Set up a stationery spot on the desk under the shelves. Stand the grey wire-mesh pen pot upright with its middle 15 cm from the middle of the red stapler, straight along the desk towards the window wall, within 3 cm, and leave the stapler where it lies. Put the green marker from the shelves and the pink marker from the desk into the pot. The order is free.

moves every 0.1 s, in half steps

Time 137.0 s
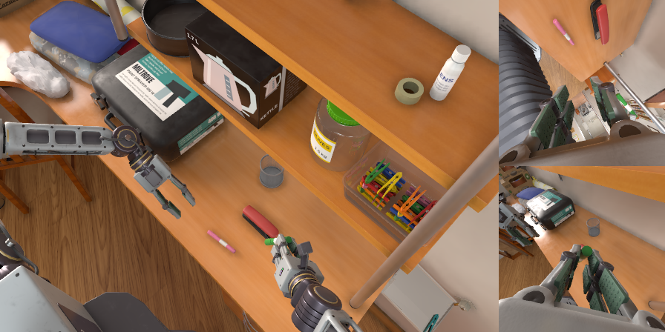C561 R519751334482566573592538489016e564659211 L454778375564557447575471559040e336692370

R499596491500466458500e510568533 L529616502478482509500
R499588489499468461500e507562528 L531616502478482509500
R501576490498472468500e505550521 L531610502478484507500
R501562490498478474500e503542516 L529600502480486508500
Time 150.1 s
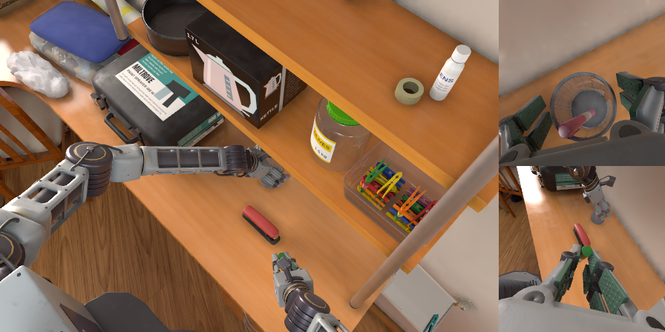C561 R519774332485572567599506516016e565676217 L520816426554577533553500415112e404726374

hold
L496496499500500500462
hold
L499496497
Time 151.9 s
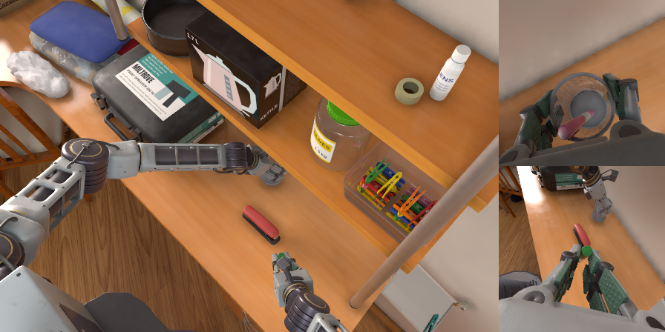C561 R519774332485572567599506516016e565676217 L520812426554577534553500415080e402724376

L453494477
L433496468498502499500
L422496462
L417498459
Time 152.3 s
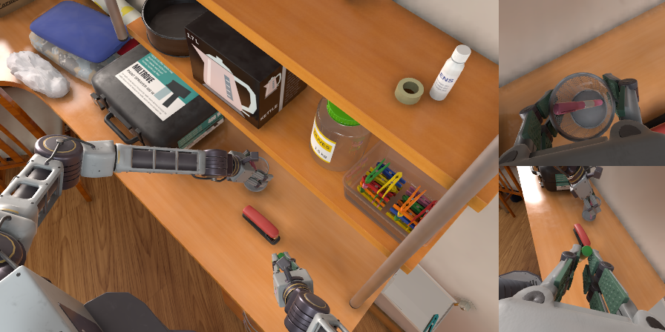C561 R519774332485572567599506516016e565676217 L504811419555577533552500415080e387723377

L419498453
L423498452
L432498458
L442502465
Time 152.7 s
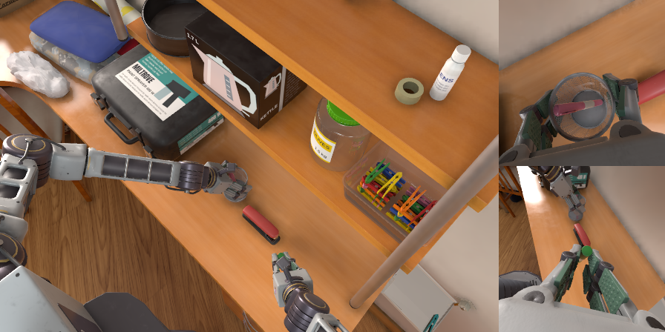C561 R519774332485573567599506516016e565676217 L488812410555577533552499415080e370720377

L457508472
L476516483
L492520493
L501512498
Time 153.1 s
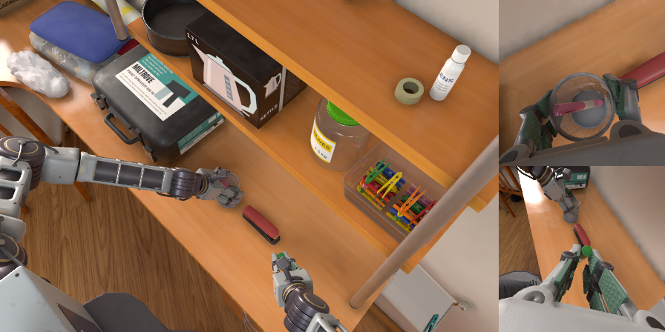C561 R519774332485573567599506516016e565676218 L484816408555577532552499415080e365720375

L501502498502500501518
hold
hold
hold
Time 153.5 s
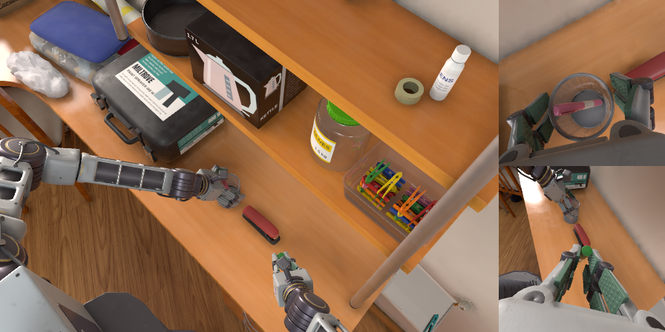C561 R519774332485573567599506516016e565676218 L484816408555577533552500415098e366721375

hold
hold
hold
R489498519e497518522 L488478492
R476498545498502499500e495534539 L476456483
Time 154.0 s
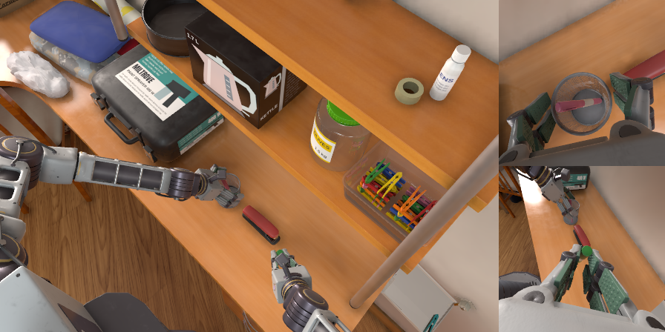C561 R518775335485573567599506515016e565678219 L482813407554577533552500415098e364720375

R465498564496504499500e489538564 L465440479
R458494579497504497500e481522585 L455434476
R450496591496506499500e469512608 L431442478
R447492598496506499500e461500612 L412452485499504502500
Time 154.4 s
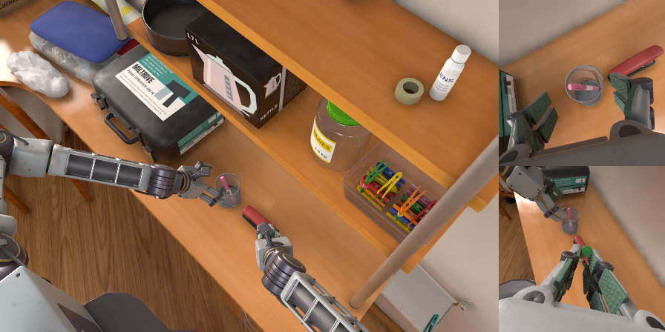C561 R508774354488575565599506512016e561683236 L470800403554577533552500414098e352710375

R446492600494506498500e450500614 L405460488
R446496600494506498500 L409466488497504501500
R450492601496504499500 L420464492
R453500594496504501500 L430474488499504502500
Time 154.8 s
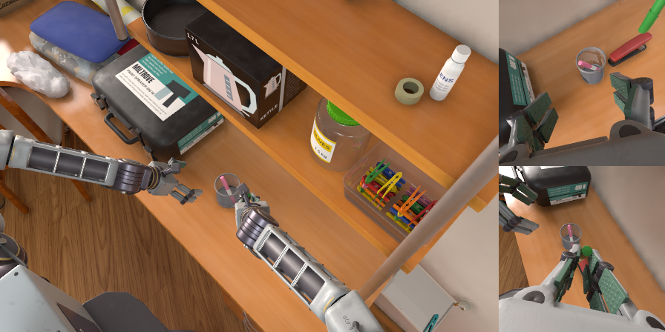C561 R496774377490578561600506508016e549683260 L451793401555578531550500413098e338693372

R457498589497504501500 L440474490
R462498580498504499500 L452478492500502500500
R466504569498502499500 L472488495
R468508555497502501500 L491494497
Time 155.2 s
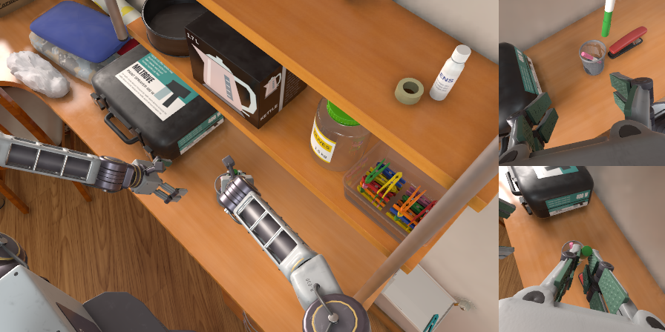C561 R488776394491580559600507506016e535686275 L443790400555578530548500412098e332684368

R476512540
R480514527500502500500
R490506511
R497500501
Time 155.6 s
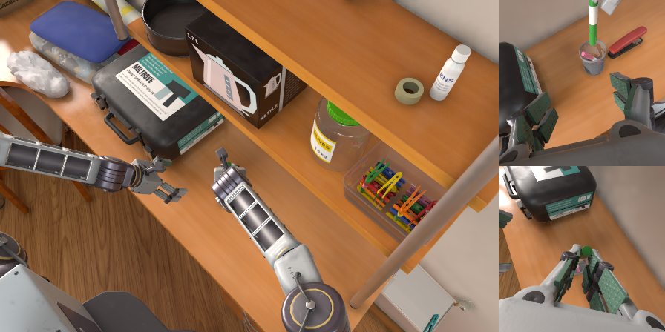C561 R484779399492581559600507505016e527690281 L443790401555578530548500412098e332684368

R501496496
hold
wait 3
R501496496
hold
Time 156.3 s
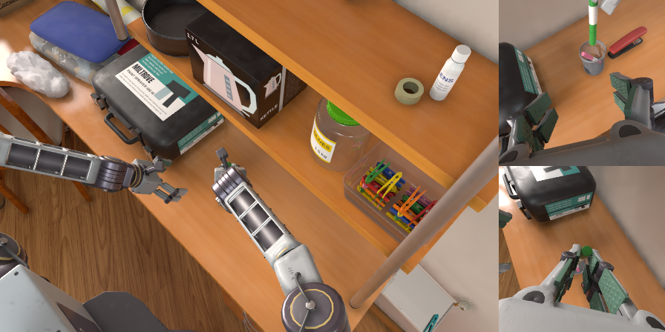C561 R484779399492581559600507505016e527690281 L443790401555578530548500412098e332684368

hold
hold
R493520489500504506500
R487546483502508513500
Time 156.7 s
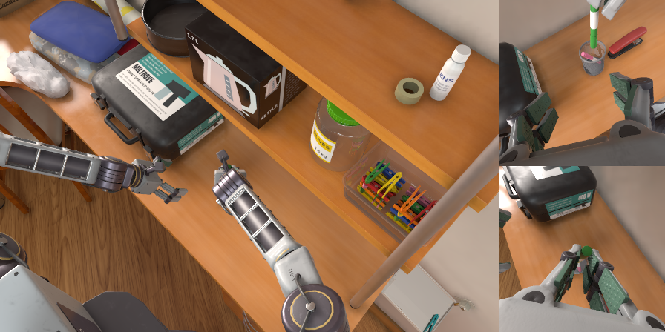C561 R483782398490580559599510503016e527692281 L443790400555578530548500412098e332684368

R491568482503506510500
R501578484
R501574485
R500562487
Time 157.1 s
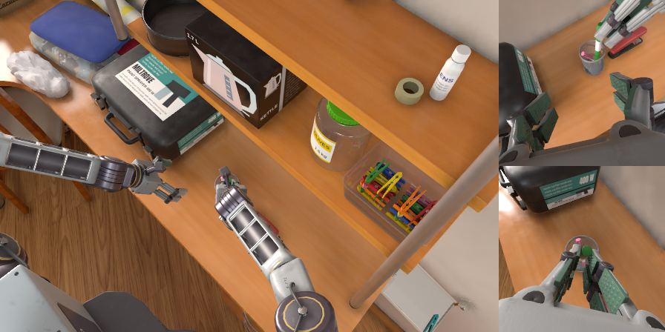C561 R483799396489580560599513501016e524702280 L443790400555578530548500412098e332684368

R502548488
R501536490
R500516494
R500502494500500500516
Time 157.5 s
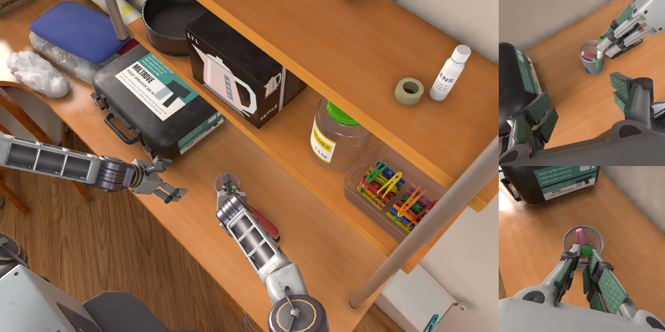C561 R483806395489579560599513501016e521707280 L443790400555578530548500412098e332684368

hold
R499496496
hold
hold
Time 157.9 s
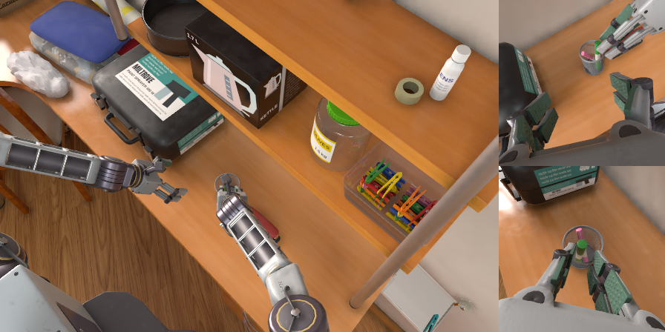C561 R483806395489580560599513501032e521707279 L443790400555578530548500412098e332684368

hold
hold
hold
hold
hold
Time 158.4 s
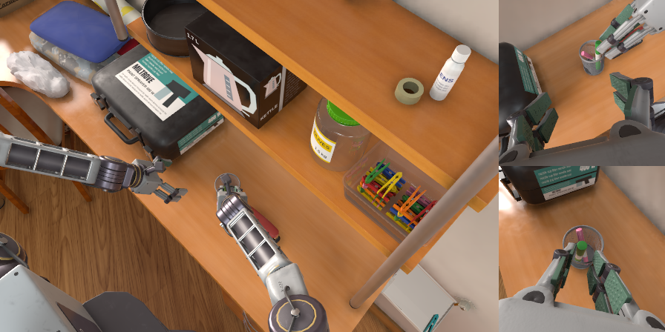C561 R483806395489580560599513501032e521707280 L443790400555578530548500412098e332684368

R498468495
R499438491
R505424472497500501500
R511428451496500501500
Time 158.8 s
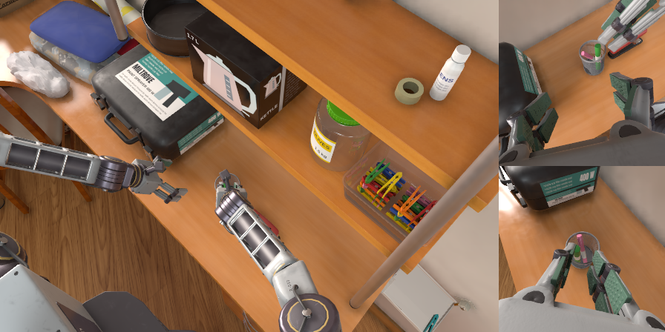C561 R483795393489580559599513501032e528700278 L443790401555578530548500412098e332684368

R513438431
R512450422
R508458427
R506466441502500501500
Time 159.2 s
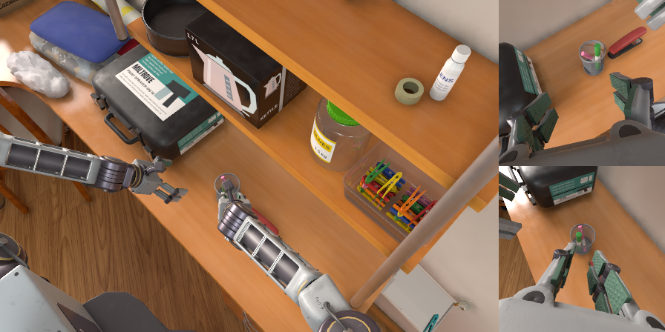C561 R486784378489580559599513501032e541691269 L443790400555578530548500412098e332684368

R504480465
R500494487 L499498497
hold
hold
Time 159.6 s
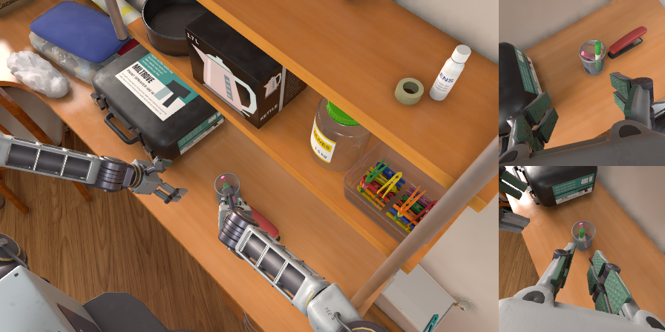C561 R486782374489580559599513501032e544690265 L443790400555578530548500412098e332684368

hold
hold
hold
R501498496
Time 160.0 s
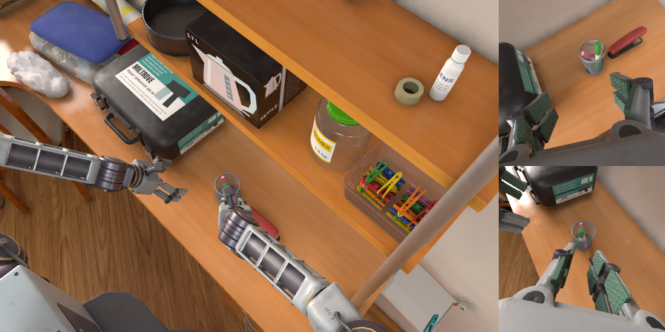C561 R486782374489580559599513501032e544690265 L443790400555578530548500412098e332684368

hold
hold
hold
hold
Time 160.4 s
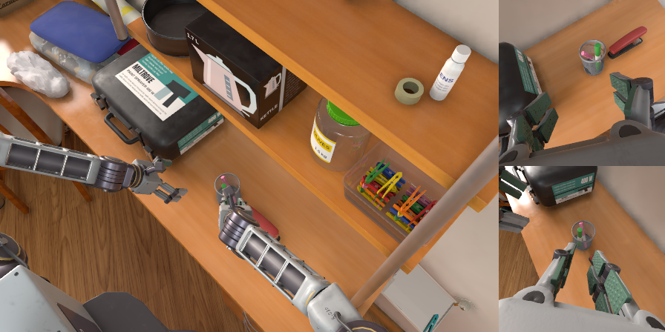C561 R487782374489580559599513501032e544690265 L443790400555578530548500412098e332684368

hold
hold
hold
hold
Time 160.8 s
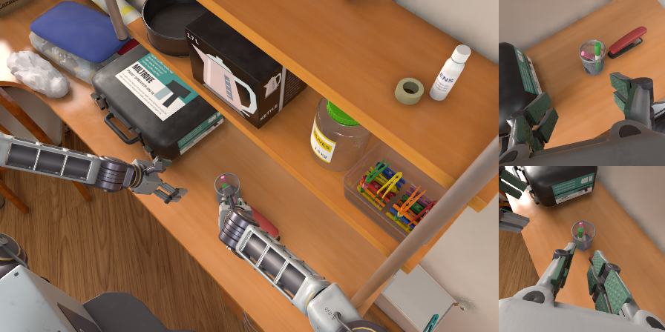C561 R487782374489580559599513501032e544690265 L443790400555578530548500412098e332684368

hold
hold
hold
hold
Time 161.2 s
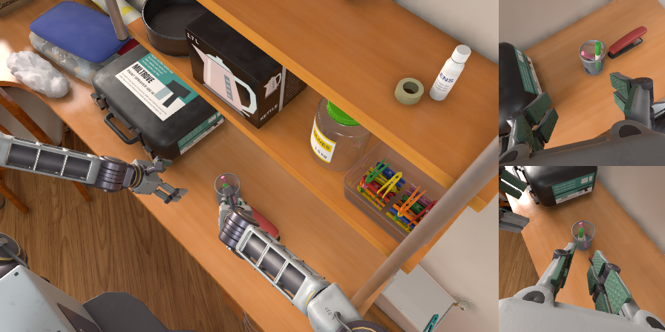C561 R487782374489580559599513501032e544690265 L443790400555578530548500412098e332684368

hold
hold
hold
hold
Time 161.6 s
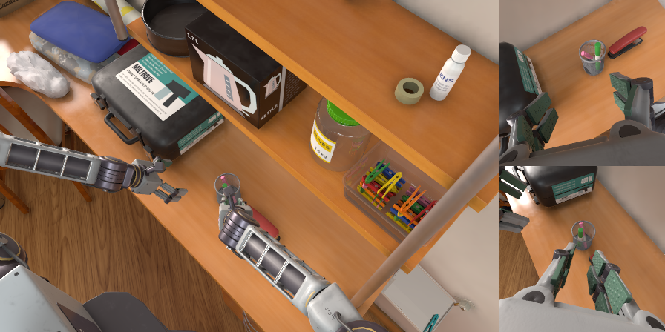C561 R487782374489580559599513501032e544690265 L443790400555578530548500412098e332684368

hold
hold
hold
hold
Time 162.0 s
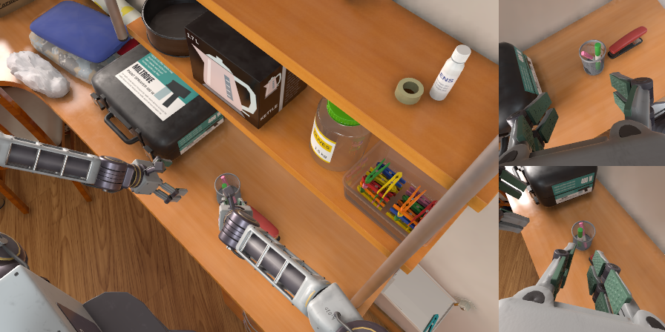C561 R487782374489580559599513501032e544690265 L443790400555578530548500412098e332684368

done
